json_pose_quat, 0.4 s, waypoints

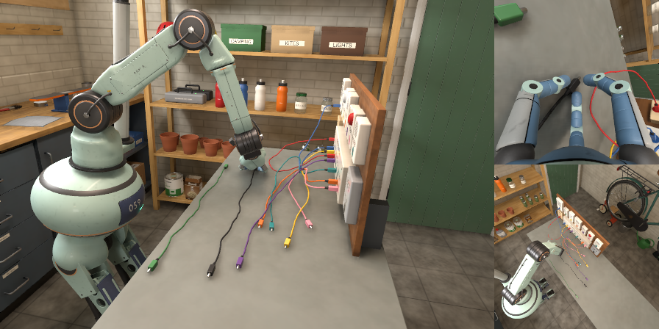R 412 291 20, -4 79 -62, 85 35 39, 25, tips 0 -20 146, 18 10 147, -18 10 146. Base. Camera 621 -855 477, -19 91 -36, 98 22 3
{"arm": {"position": [0.412, 0.291, 0.020], "rotation": [0.230, -0.434, -0.787, -0.373], "gripper": 0.025, "thumb": [0.000, -0.020, 0.146], "index": [0.018, 0.010, 0.147], "middle": [-0.018, 0.010, 0.146]}, "base": [0.000, 0.000, 0.000]}

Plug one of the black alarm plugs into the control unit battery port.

{"arm": {"position": [0.413, 0.291, 0.018], "rotation": [0.229, -0.435, -0.787, -0.372], "gripper": 0.016, "thumb": [0.000, -0.016, 0.146], "index": [0.014, 0.008, 0.147], "middle": [-0.014, 0.009, 0.146]}}
